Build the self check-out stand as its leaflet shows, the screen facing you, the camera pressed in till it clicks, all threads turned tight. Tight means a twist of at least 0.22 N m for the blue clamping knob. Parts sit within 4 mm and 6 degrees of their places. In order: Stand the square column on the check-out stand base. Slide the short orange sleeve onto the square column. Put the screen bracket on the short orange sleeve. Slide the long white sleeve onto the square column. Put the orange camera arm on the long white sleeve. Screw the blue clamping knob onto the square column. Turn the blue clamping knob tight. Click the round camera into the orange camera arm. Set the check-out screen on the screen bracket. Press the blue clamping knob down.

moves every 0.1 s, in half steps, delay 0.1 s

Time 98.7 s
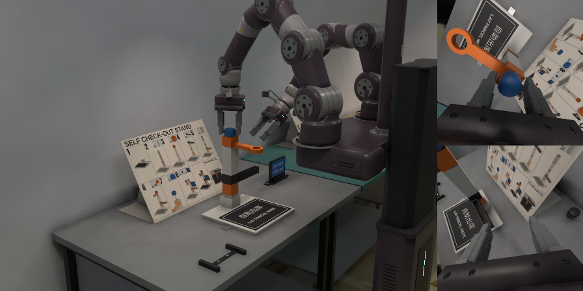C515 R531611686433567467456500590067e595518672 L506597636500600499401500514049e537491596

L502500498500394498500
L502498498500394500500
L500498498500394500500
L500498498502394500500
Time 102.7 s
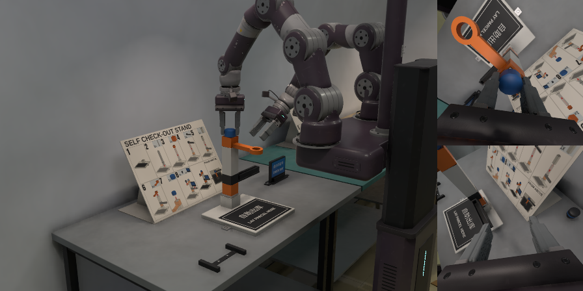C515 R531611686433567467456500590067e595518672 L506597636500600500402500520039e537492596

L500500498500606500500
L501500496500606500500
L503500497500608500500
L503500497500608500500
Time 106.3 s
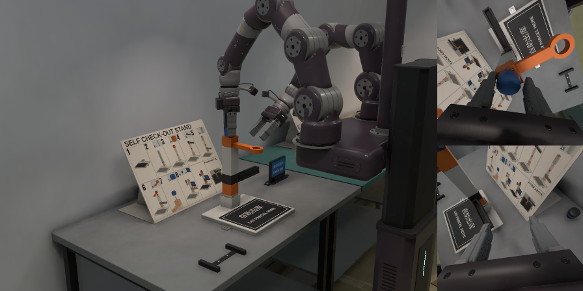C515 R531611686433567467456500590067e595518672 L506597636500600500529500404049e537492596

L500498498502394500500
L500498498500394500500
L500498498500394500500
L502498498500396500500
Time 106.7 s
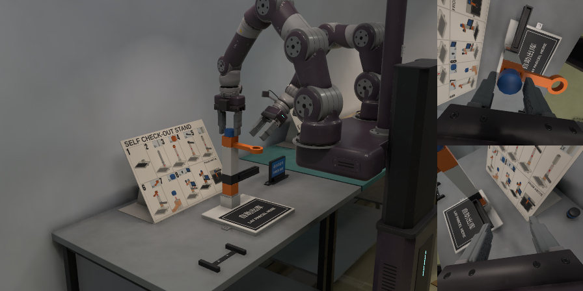C515 R531611686433567467456500590067e595518672 L506597636500600500589500455049e537492595

L502498498502396500500
L500498498502400500483
L500498498500436500500
L500498498500472500500
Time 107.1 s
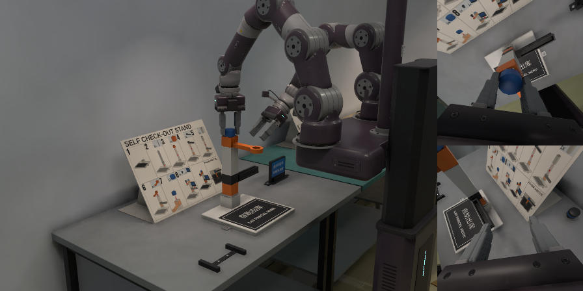C515 R531611686433567467456500590067e595518672 L506597636500600501596500527039e537492595

hold
L500498498500500500492
hold
hold
L502498498500544502500
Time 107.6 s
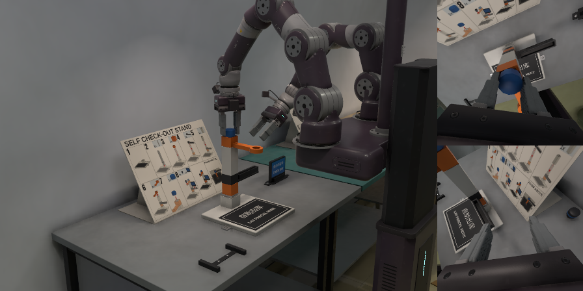C515 R531611686433567467456500590067e595518672 L506597636500600500595500533039e537492595

L502498498500590502500
L500498498500606500500
L500500498500606500500
L500500498500606500500
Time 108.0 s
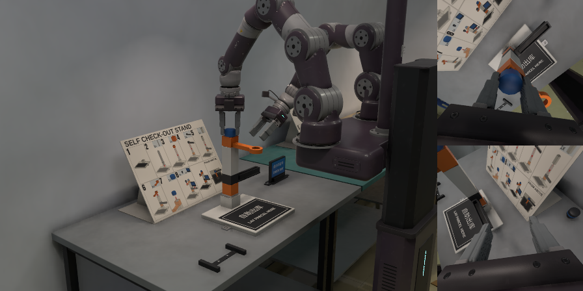C515 R531611686433567467456500590067e595518672 L506597636500600500598500480039e537492595

L501500496500608500500
L503500497500608500500
L503500497498608500500
L502500498498608500500
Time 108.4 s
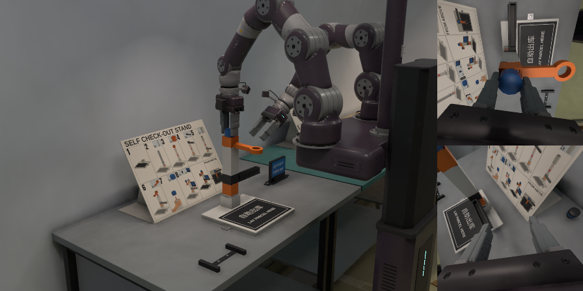C515 R531611686433567467456500590067e595518672 L506597636500600501553501415039e537492595

L503500497498606500500
L503500497498606500500
L501500496498606500500
L501500496498608500500
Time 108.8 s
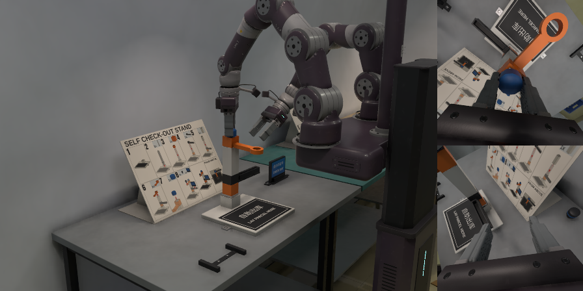C515 R531611686433567467456500590067e595518672 L506597636500600501475501403039e537492595

L501500496498608500500
L501500496498608502500
L501500496498606502500
L501500496498606502500
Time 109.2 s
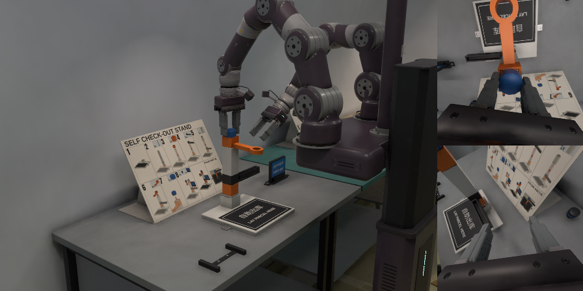C515 R531611686433567467456500590067e595518672 L506597636501600500412501452039e537492595

L500500498500608502500
L500500498500606500500
L498500498500608500500
L501500496500608500500
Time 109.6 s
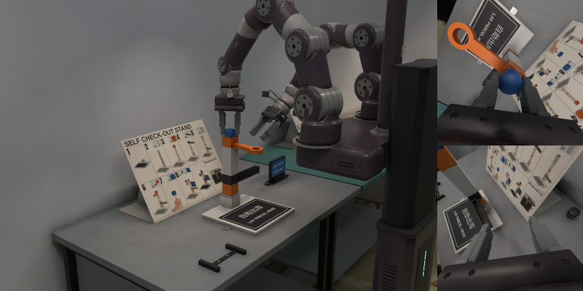C515 R531611686433567467456500590067e595518672 L506597636500600500405500530039e537493596

L501500496500608500500
L501500496500606500500
L500500498500606500500
L502500498498608500500
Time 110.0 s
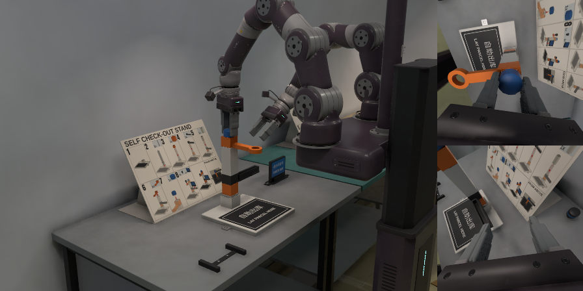C515 R531611686433567467456500590067e595518672 L506597636500600500456500590039e537492595

L502500498498608500500
L501500496500608500500
L501500496500598500500
L501500496498562500500
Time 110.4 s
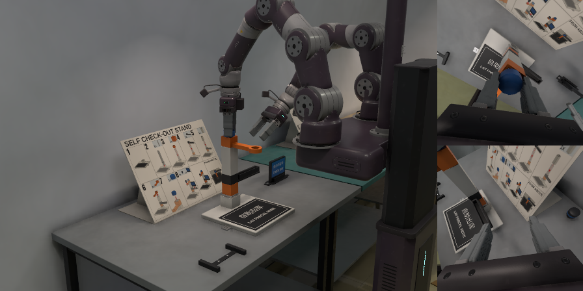C515 R531611686433567467456500590067e595518672 L506597636500600501535500594039e538493595

L500500498498522500500
hold
Le496490507
Le496490507
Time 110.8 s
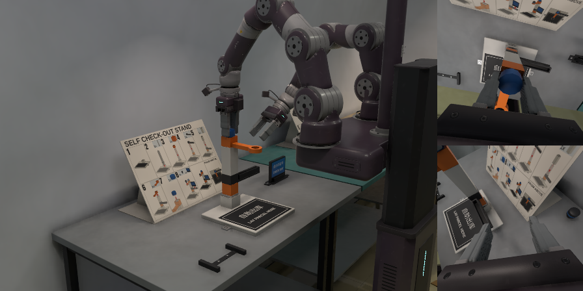C515 R531611686433567467456500590067e595518672 L506597636500600500560500580039e537493595

Le497492505
hold
hold
L501500496500496502510
L501500496500486502500
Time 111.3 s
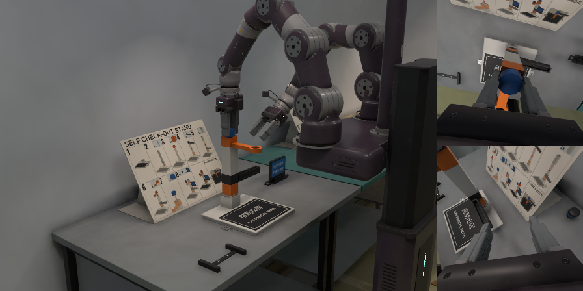C515 R531611686433567467456500590067e595518672 L506597636500600500560500580039e537492596

L500498498500450500500
L500498498500414500500
L500498498500398500500
L502498498500396500500
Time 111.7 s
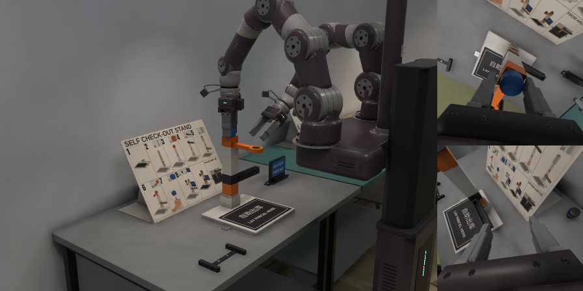C515 R531611686433567467456500590067e595518672 L506597636500600500527500596049e537492596

L502498498500394500500
L500498498500392500500
L500498498500394500500
L500498498500396500500
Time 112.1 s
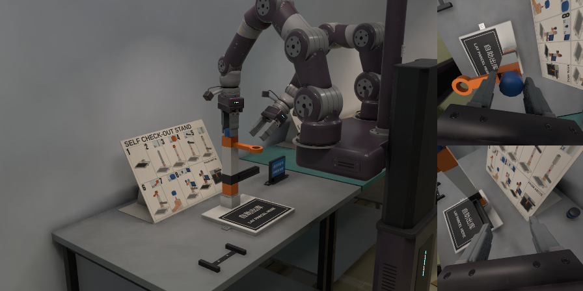C515 R531611686433567467456500590067e595518672 L506597636500600500450500586049e537492596

L502498498500394500500
L502498498500394500500
L502498498500394500500
L500500498500394500500
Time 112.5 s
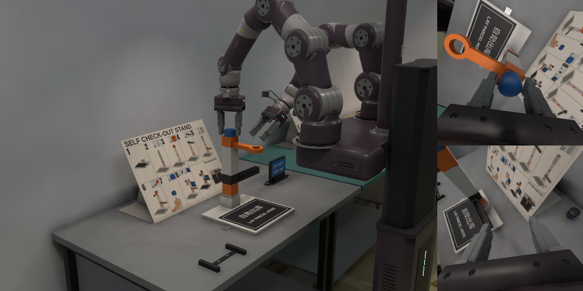C515 R531611686433567467456500590067e595518672 L506597636500600499403500524049e537493596

L501500496500394500500
L501498496502394500500
L502498498502394500500
L502498498500394500500
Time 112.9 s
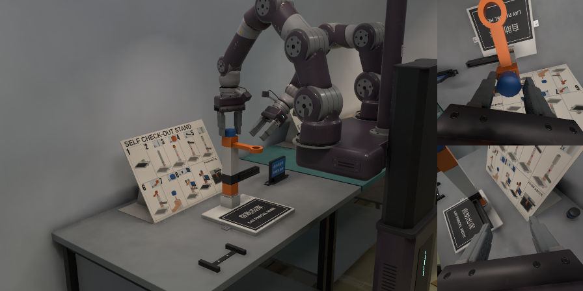C515 R531611686433567467456500590067e595518672 L506597636500600500415500447049e537493596

L502498498500394500500
L500498498500394500500
L500498498502394500500
L500498498502394500500
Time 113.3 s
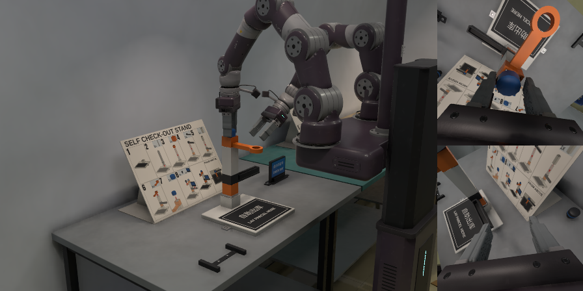C515 R531611686433567467456500590067e595518672 L506597636500600499480499402049e537493596

L502498498500396500500
L502500498500394498500
L500500498502394500500
L500498498502394500500
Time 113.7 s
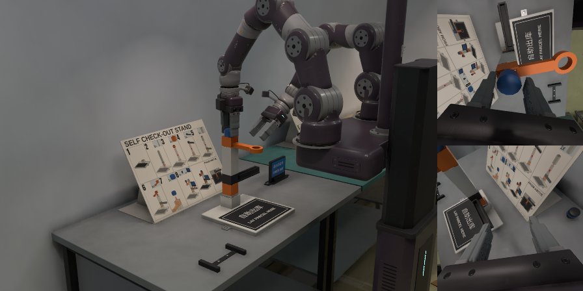C515 R531611686433567467456500590067e595518672 L506597636501600500556500417049e537493595

L502498498500394500500
L502498498500394500500
L500498498500394500500
L500498498500400500482
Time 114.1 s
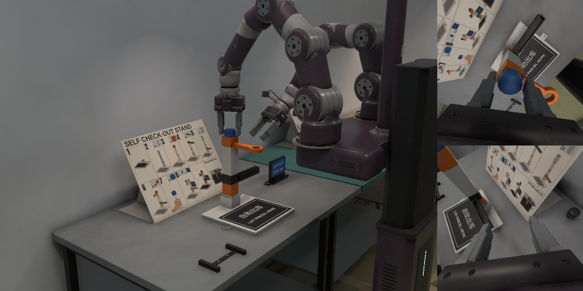C515 R531611686433567467456500590067e595518672 L506597636500600500599500483049e537493595

L500500498500436500500
L502500498500474500500
Le495490505
Le497490505
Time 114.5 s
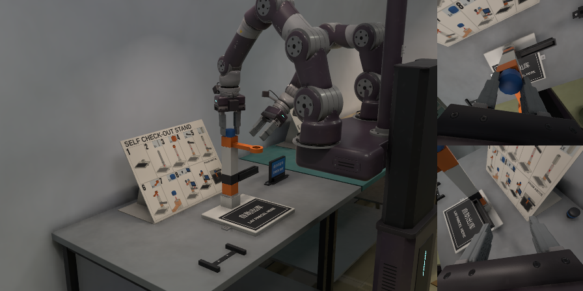C515 R531611686433567467456500590067e595518672 L506597636500600500595500532039e537493595

L500500498502500500500
hold
L500500498500500500500
hold
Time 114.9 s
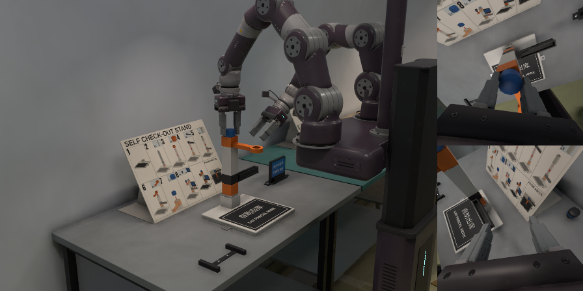C515 R531611686433567467456500590067e595518672 L506597636500600500595500533039e537492596

hold
L501500496500546500500
L501500496500590500500
L500500498500604500500
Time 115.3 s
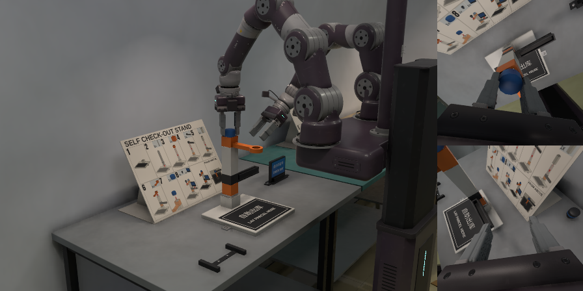C515 R531611686433567467456500590067e595518672 L506597636500600500600500509039e537492596

L502500498500606500500
L502500498500608500500
L503500497500608500500
L501500496498608500500
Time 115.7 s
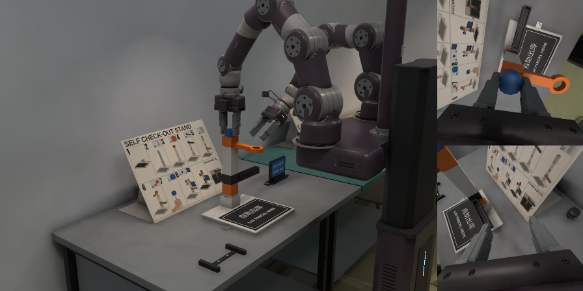C515 R531611686433567467456500590067e595518672 L506597636500600501576501435039e537492595

L500500498498608500500
L502500498498608500500
L503500497498608500500
L503500497498608500500
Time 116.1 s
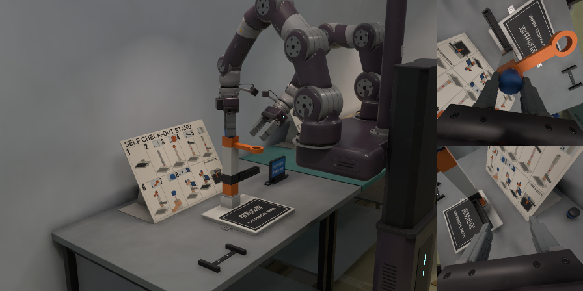C515 R531611686433567467456500590067e595518672 L506597636500600501504501400039e537492595

L501500496498608500500
L501500496498608500500
L501500496498608500500
L501500496498606502500
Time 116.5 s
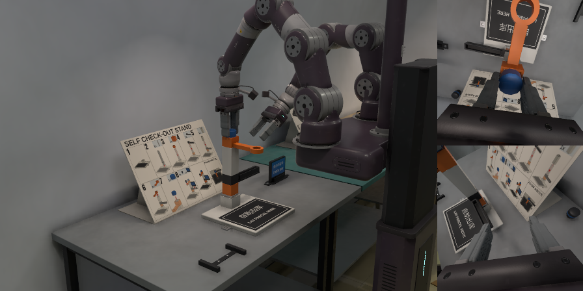C515 R531611686433567467456500590067e595518672 L506597636501600500430501429039e537492595

L501500496500608502500
L500500498500608502500
L498500498498608502500
L498500498498608500500
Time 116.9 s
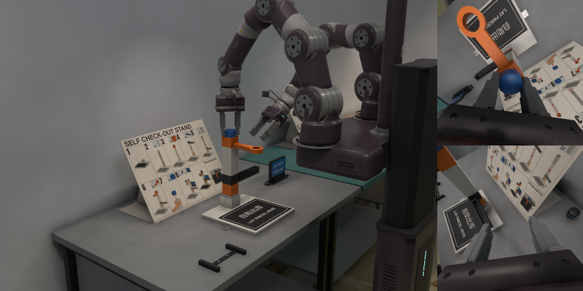C515 R531611686433567467456500590067e595518672 L506597636500600500400500502039e537492596

L500500498500608500500
L501502496500608500500
L501502496500600500500
L501500496500564500500
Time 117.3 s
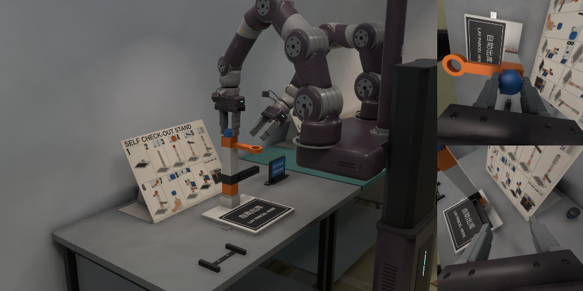C515 R531611686433567467456500590067e595518672 L506597636500600500431500572039e537493596

L501500496500526500500
hold
hold
L502500498500502500528
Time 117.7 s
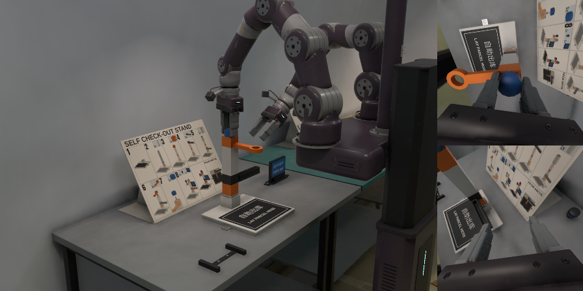C515 R531611686433567467456500590067e595518672 L506597636500600500446500584039e537492596

hold
hold
L500498498
hold
hold
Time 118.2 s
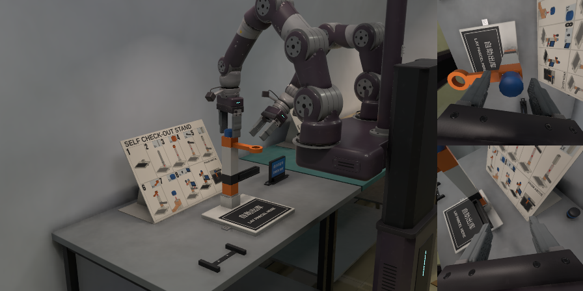C515 R531611686433567467456500590067e595518672 L506597636500600500447500585067e537493596

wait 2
R491510512500506500500 L502478498
R478524528500514498500 L499460494500498500500
R466536542500520498500 L491456477500492500500
R458544554500524498500 L478462458500486500500
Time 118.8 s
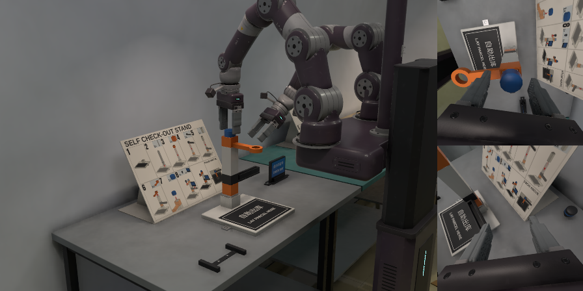C515 R528614689432567470460500592067e594520673 L506593636500600500446500584067e539491594

R452550559500528498500 L468478438500480500500
R452552561502530498500 L462494422498474500500
R451552565502530498500 L457500415498470500500
R451552565502530498500 L457500415498470500500
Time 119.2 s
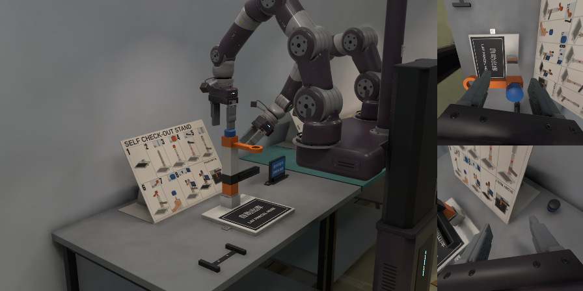C515 R518625702429568483478501597067e587531679 L499588624500600500435500576067e539487586

R451552565502530498500 L459498417498472500500
R453552566502530498500 L463498425498474502500
R456550562502530498500 L472500441500478502500
R459546557502528498500 L481500457500484500500
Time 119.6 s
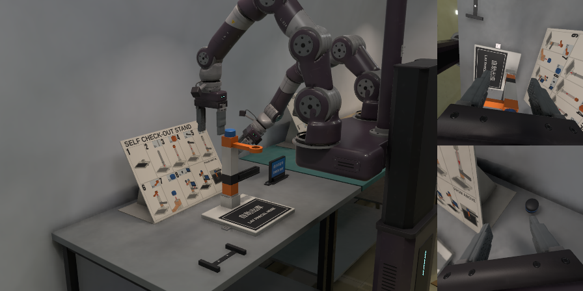C515 R507636716428570498498501600067e580545683 L490588607500600500420500560067e536487579

R468536546502522498500 L489498475498492500500
R478524534502516498500
R490510518502510500500
R497502505
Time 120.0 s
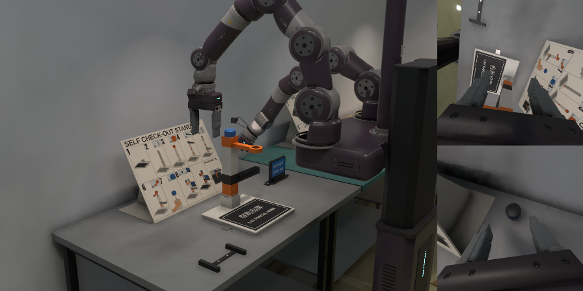C515 R500645726430571509514501599067e575555685 L486588601500600500416500554067e535487576

R500498500502502500500
hold
R498500500
R487508501 L502500498
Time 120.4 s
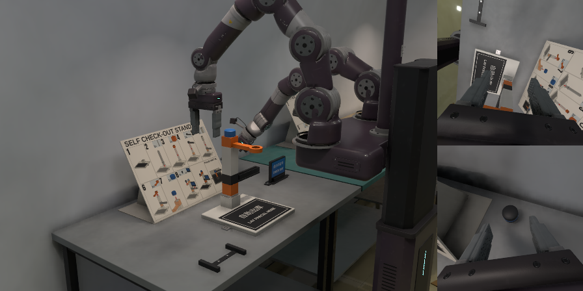C515 R499645727430571511516500599067e575556685 L487588601500600499416500554067e535487577

R476516505
R468524507
R461532508
R464532507
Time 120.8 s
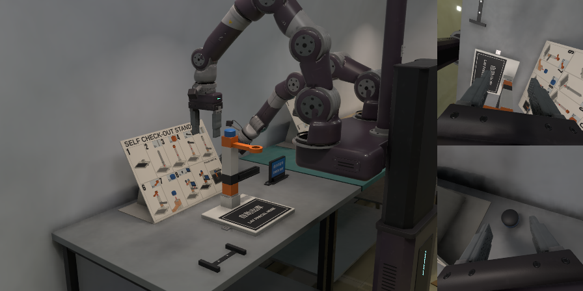C515 R494649728430571511516500599067e572562686 L487588601500600499416500554067e535487577

R472528504
R479520504
R483516502
R491508502
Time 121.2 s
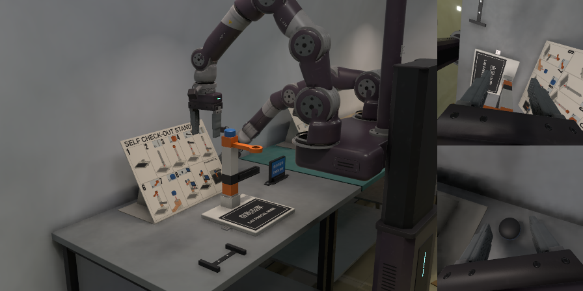C515 R487656729430571511515500599067e568573686 L487588601500600499416500554067e535487577

hold
hold
R502498498502500500460
R500496498500500500460
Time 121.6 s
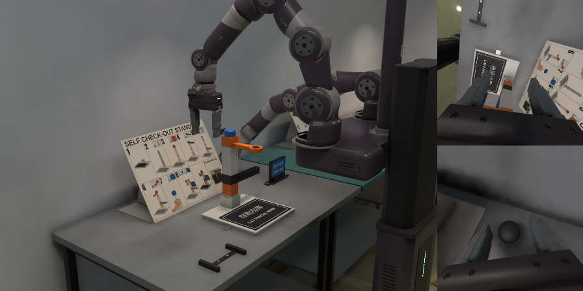C515 R486657730430571511516500599067e568576685 L487588601500600499416500554067e535487577

R500496498500500500460
R503498497500500500463
hold
hold
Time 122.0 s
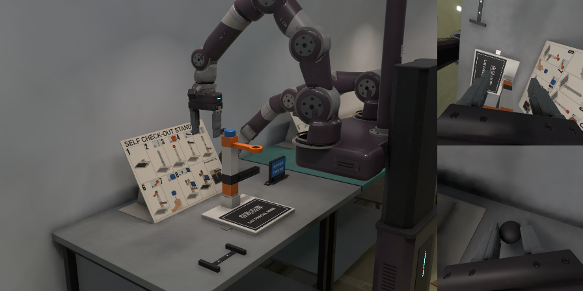C515 R486657730430571511516500599036e568576685 L487588601500600499416500554067e535487577

hold
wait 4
R503476497
R505452495
R512434484500496500500
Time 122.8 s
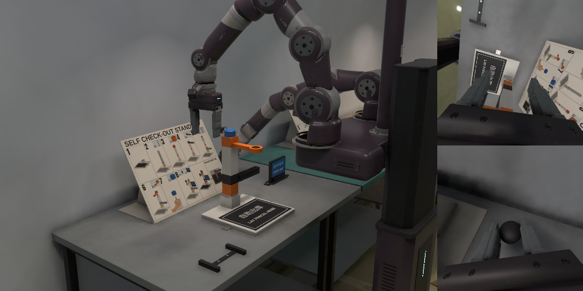C515 R486654730430571512516499599036e568574685 L487588601500600499416500554067e535487577

R519428469500490500500
R529424453500484500500
R538424439498478500500
R540426431498474500500
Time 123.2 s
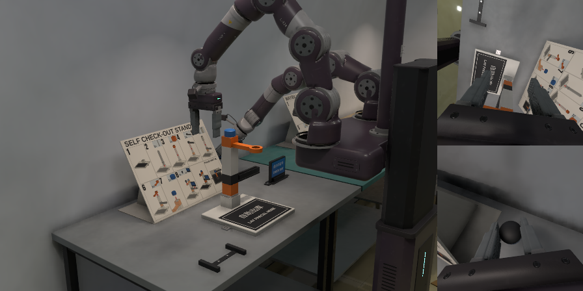C515 R490639722429570507508499600036e570555684 L487588601500600499416501554067e535487577

R540428427498474500500
R539432423498474498500
R536436418498472498500
R535442413498470500500
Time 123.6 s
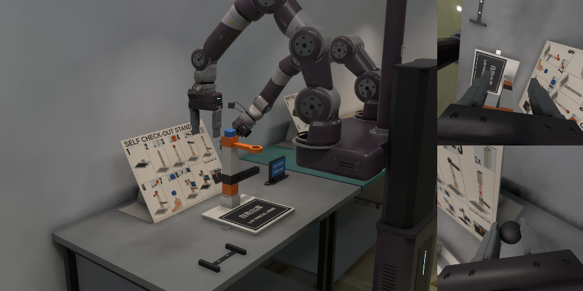C515 R499624707429571494490499599036e575536679 L487588601500600499416501554067e535487577

R536446410498468500500
R534450407498468500500
R533452405498468500500
R533454405498466500500
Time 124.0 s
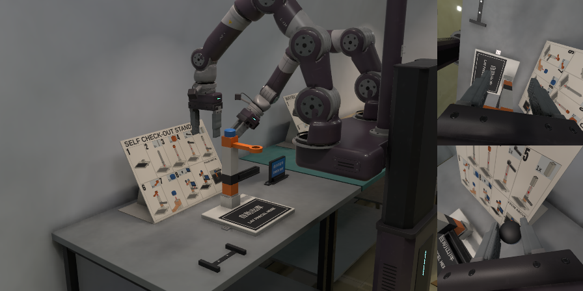C515 R506613687432570479469499595036e580522672 L487588601500600499416501554067e534487577

R535454405498466500500
R535452405498468500500
R535452405498468500500
R535452403498466500500
